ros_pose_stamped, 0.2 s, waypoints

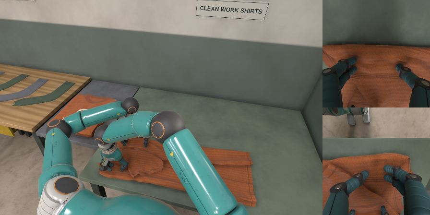R 372 238 21, 13 1 -99, -6 100 0, 33, tips 0 -26 146, 12 24 146, -12 25 146. L 532 212 21, 1 -1 -100, 8 -100 1, 88, tips 0 53 145, 12 -52 147, -12 -52 147. Base. Camera -126 -111 787, 77 22 -60, 28 -96 0
right_pose: {position: {x: 0.3721, y: 0.2385, z: 0.0208}, orientation: {x: -0.032, y: 0.997, z: 0.002, w: 0.065}}
right_gripper: {position: 0.0332}
right_thumb: {thumb_x: 0.0000, thumb_y: -0.0257, thumb_z: 0.1458}
right_index: {index_x: 0.0115, index_y: 0.0244, index_z: 0.1463}
right_middle: {middle_x: -0.0115, middle_y: 0.0248, middle_z: 0.1465}
left_pose: {position: {x: 0.5324, y: 0.2116, z: 0.0214}, orientation: {x: 0.999, y: 0.038, z: 0.005, w: 0.005}}
left_gripper: {position: 0.0881}
left_thumb: {thumb_x: 0.0000, thumb_y: 0.0532, thumb_z: 0.1453}
left_index: {index_x: 0.0115, index_y: -0.0518, index_z: 0.1465}
left_middle: {middle_x: -0.0115, middle_y: -0.0523, middle_z: 0.1468}
base: {forward: 0.0000, left: 0.0000, turn_left: 0.000}

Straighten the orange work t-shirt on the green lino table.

right_pose: {position: {x: 0.3718, y: 0.2382, z: 0.0171}, orientation: {x: -0.032, y: 0.997, z: -0.001, w: 0.065}}
right_gripper: {position: 0.0352}
right_thumb: {thumb_x: 0.0000, thumb_y: -0.0261, thumb_z: 0.1451}
right_index: {index_x: 0.0115, index_y: 0.0278, index_z: 0.1476}
right_middle: {middle_x: -0.0115, middle_y: 0.0252, middle_z: 0.1466}
left_pose: {position: {x: 0.5401, y: 0.2138, z: 0.0194}, orientation: {x: 0.999, y: 0.038, z: 0.006, w: 0.006}}
left_gripper: {position: 0.0878}
left_thumb: {thumb_x: 0.0000, thumb_y: 0.0525, thumb_z: 0.1452}
left_index: {index_x: 0.0115, index_y: -0.0525, index_z: 0.1465}
left_middle: {middle_x: -0.0115, middle_y: -0.0511, middle_z: 0.1465}
